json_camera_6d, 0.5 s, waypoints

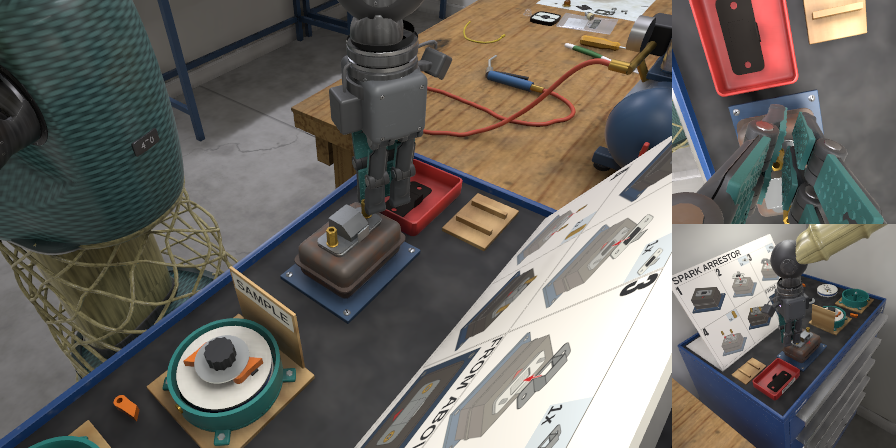R 52 -38 558, 7 73 68, 36 62 -70, 9. Camera 438, -5 -74 -67
{"arm": {"position": [0.052, -0.038, 0.558], "rotation": [0.931, -0.291, 0.219, 0.358, 0.617, -0.701], "gripper": 0.009}}

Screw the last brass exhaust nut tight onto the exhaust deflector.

{"arm": {"position": [0.048, -0.042, 0.563], "rotation": [0.782, -0.454, 0.427, 0.620, 0.497, -0.607], "gripper": 0.024}}
